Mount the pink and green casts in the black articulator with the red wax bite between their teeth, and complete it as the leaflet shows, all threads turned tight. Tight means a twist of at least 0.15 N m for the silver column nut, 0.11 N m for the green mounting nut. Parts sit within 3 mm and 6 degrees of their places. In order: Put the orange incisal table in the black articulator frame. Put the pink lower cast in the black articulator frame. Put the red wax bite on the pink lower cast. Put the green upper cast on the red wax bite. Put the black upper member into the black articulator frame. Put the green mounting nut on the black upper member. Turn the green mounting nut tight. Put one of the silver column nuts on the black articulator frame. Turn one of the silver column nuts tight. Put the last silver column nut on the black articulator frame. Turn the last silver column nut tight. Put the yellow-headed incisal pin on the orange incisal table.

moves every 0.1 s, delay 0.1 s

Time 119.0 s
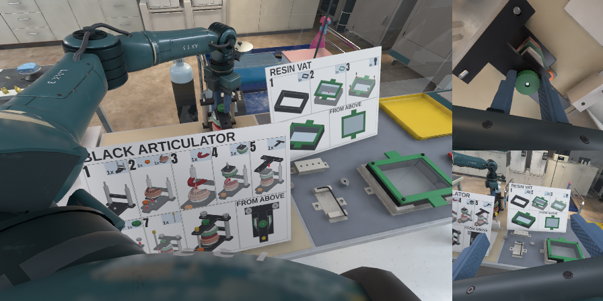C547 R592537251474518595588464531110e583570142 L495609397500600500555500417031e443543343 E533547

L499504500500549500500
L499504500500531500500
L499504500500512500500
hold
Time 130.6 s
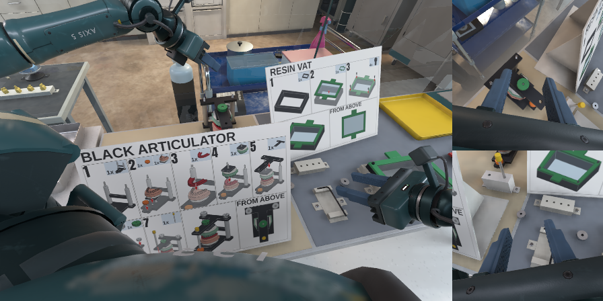C547 R561605324456562565578491562045e598597220 L489569393552571547567500426043e400537322 E533547

R473535527493497500500
R474534525494497500500e477505530
R477530521494498500500e478504525
R481526518495499500500
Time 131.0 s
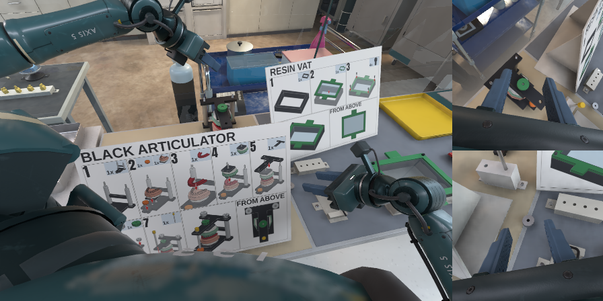C547 R550620335453568557575497566045e589599232 L489569393552571547567500426043e400537322 E533547

R487520514497499500500
R491515509498499500500
R495507505
R498502502499500500500
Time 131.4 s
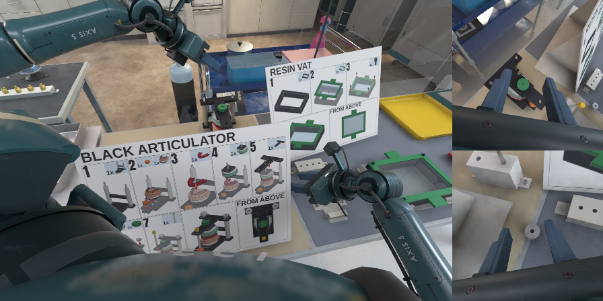C547 R545628340453570553574500567045e585599238 L489570393552571547567500426043e400537322 E533547

hold
hold
R499507502
R499513505
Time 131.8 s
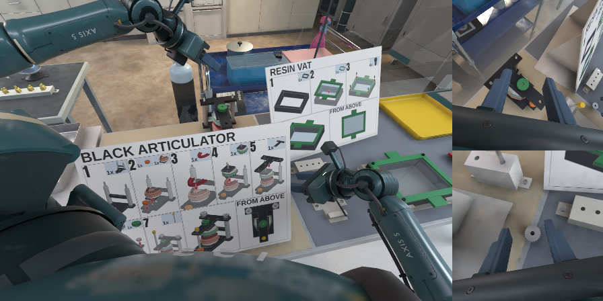C547 R545628341453571552574500567045e584599238 L489570393552571547567500426043e400537322 E533547

R498516505
R499514503
R498512502
R499508501
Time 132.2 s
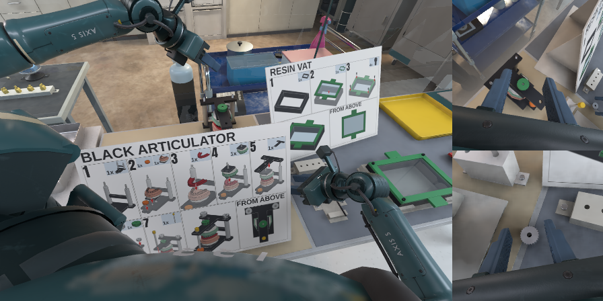C547 R544634342452571552574500567045e582600239 L489570393552571547567500426043e400537322 E533547

R499504501
hold
hold
R501500500501500500460
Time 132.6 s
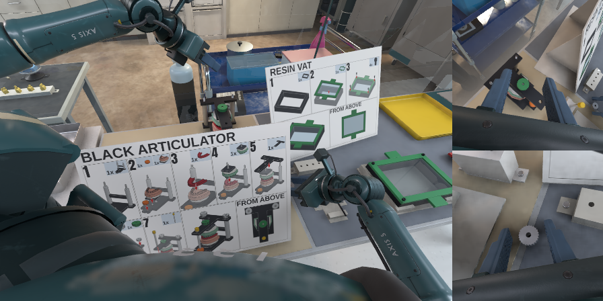C547 R543636343452571552574500567045e582600240 L489570393552571547567500426043e400537322 E533547

R501500500501500500460
R500500499500501500460
R500500500500501500467
R500500500500500500500
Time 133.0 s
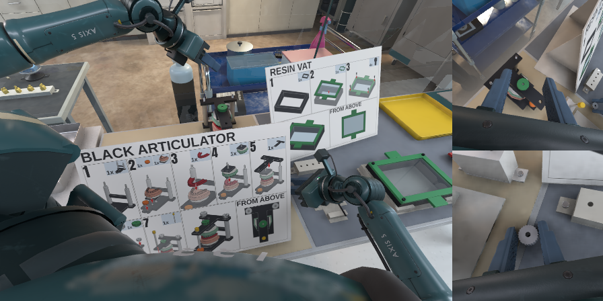C547 R544636343453570553575500566024e582600239 L489570393552571547567500426043e400537322 E533547

hold
hold
hold
R503490497500501500500
R506478494500502500500
